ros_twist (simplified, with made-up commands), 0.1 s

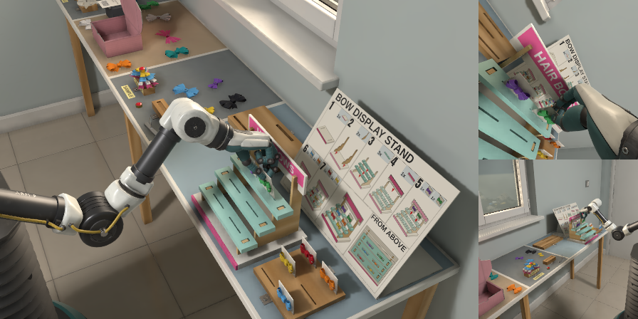R 673 -376 944, 18 -41 -89, 97 -9 23, 0, tips 16 41 124, 24 54 125, 6 54 125, -10 43 56, -22 42 51. Base. Camera 111 -1070 1735, 44 62 -64, 82 -58 0

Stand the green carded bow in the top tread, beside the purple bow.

twist: {linear: {x: 0.008, y: 0.010, z: -0.020}, angular: {x: 0.00, y: 0.00, z: 0.00}}
gripper: {position: 0.000}
thumb: {thumb_x: 0.000, thumb_y: 0.000, thumb_z: 0.000}
index: {index_x: 0.000, index_y: 0.000, index_z: 0.000}
middle: {middle_x: 0.000, middle_y: 0.000, middle_z: 0.000}
ring: {ring_x: 0.000, ring_y: 0.000, ring_z: 0.000}
little: {little_x: 0.000, little_y: 0.000, little_z: 0.000}
cmd_vel: {linear: {x: 0.000, y: 0.000}, angular: {z: 0.00}}
